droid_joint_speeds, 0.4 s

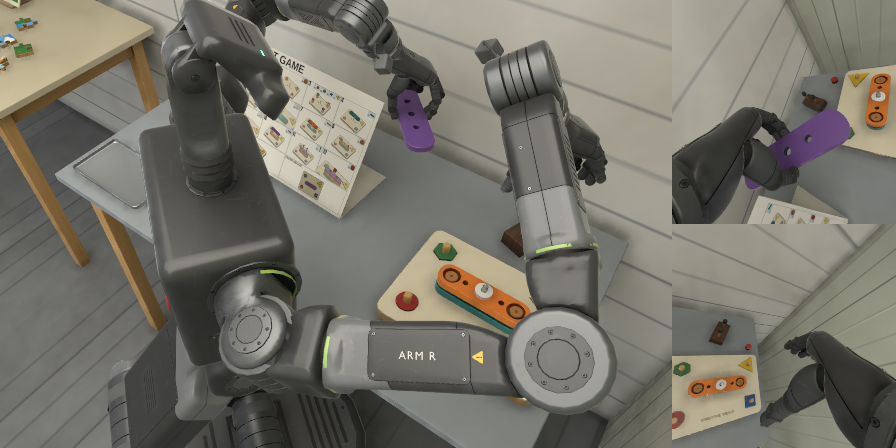R joints 114 34 -73 103 -99 101 -114, 456 -113 458, 0 0 -100, 100 0 0, 96, tips 15 -12 123, 21 106 124, 4 106 125, -13 107 122, -28 104 102. L joints 112 62 -84 128 82 -83 57, 400 204 352, 0 0 -100, -98 18 0, 48, tips 14 -16 124, 24 -79 125, 7 -79 125, -10 -43 56, -22 -42 51. Torso joints 328. Base. Camera -15 -552 1010, 21 62 -76, 95 -32 1

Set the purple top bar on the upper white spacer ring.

[0.00, 0.00, 0.00, 0.00, 0.00, 0.00, 0.00, 0.00, 0.000, 0.000, 0.000, 0.000, 0.000, 0.000, 0.000, 0.000, 0.000, 0.000, 0.000, 0.000, 0.000, 0.000, 0.000, 0.00, 0.01, 0.00, 0.00, 0.00, 0.00, 0.00, 0.65, 0.003, 0.000, 0.000, 0.000, 0.000, 0.000, 0.000, 0.000, 0.000, 0.000, 0.000, 0.000, 0.000, 0.000, 0.000, 0.000, 0.089, -0.198, -0.065]
